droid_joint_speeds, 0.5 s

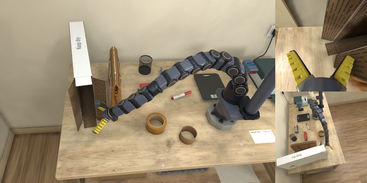R joints 21 25 -23 12 -48 7 79, 666 52 998, 73 -12 -67, -17 -99 -1, 88. Camera 604 670 1878, -12 -66 -74, -99 11 7

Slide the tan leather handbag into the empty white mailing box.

[0.16, -0.04, -0.14, 0.04, -0.01, -0.03, 0.21, 0.00]
